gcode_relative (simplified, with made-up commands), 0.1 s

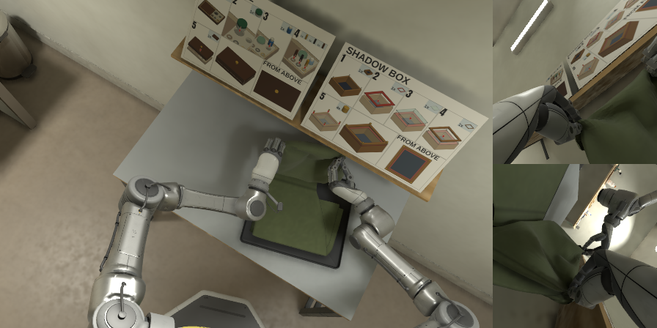R 714 -254 1044, 99 16 -4, -16 99 1, 0, tips 18 49 132, 18 62 136, 5 57 134, -11 54 131. L 718 -41 1046, 84 -10 -53, -52 7 -85, 0, tips 18 -49 132, 25 -62 136, 6 -60 135, -11 -55 131. Base. Camera 166 48 2322, 34 0 -94, 21 -97 8

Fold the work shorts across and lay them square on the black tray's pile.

T1 G91 G1 X-7.3 Y-0.3 Z-4.6 A0.3 B3.2 C0.2 S0.0
T2 G91 G1 X-7.0 Y-0.4 Z-3.7 A0.2 B1.0 C-0.1 S0.0
